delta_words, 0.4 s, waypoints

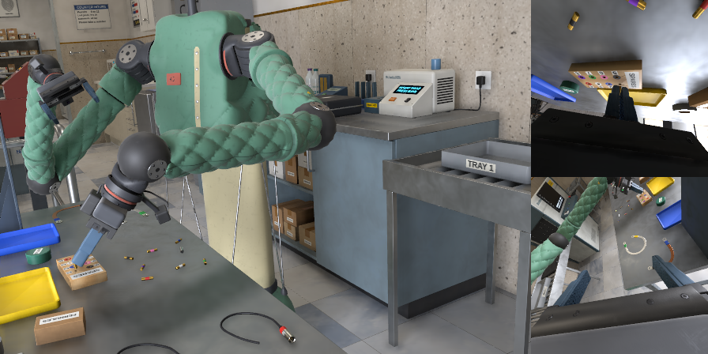R -526 126 1382, 58 51 -63, -82 37 -44, 110. L -346 331 824, -61 78 -10, 17 0 -99, 4. Camera 374, -2 25 97, 100 7 0

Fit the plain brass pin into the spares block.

R right 0 tipaway 0 L down 4 tipleft 1 close 4
